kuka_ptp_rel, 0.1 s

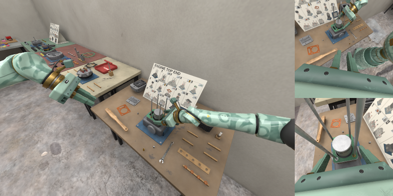R joints 75 39 -99 95 -141 26 22, 562 -79 131, 50 57 -65, 76 -64 2, 92. L joints 96 66 -87 102 -79 78 -77, 482 230 334, 7 -66 -75, -100 -9 -1, 19. Torso joints 337. Base. Head 0 41. Camera 151 0 640, 75 0 -66, 0 -100 0

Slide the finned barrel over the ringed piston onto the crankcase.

R: PTP_REL {A1 0.28, A2 2.37, A3 0.19, A4 2.76, A5 -0.25, A6 0.64, A7 -0.16}
L: PTP_REL {A1 0.02, A2 0.05, A3 0.01, A4 0.01, A5 0.00, A6 0.05, A7 -0.03}
